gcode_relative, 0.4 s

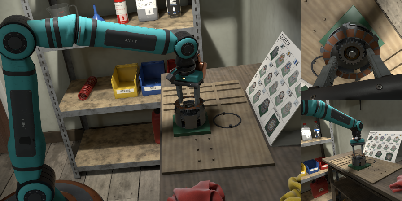R 700 -1 126, 0 0 -100, -72 69 0, 59. Camera 402 -1146 793, 12 87 -48, 97 -20 -13

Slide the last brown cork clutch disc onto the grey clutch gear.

G91 G1 X0.1 Y-0.4 Z-7.9 A0.0 B0.0 C0.0 S62.0
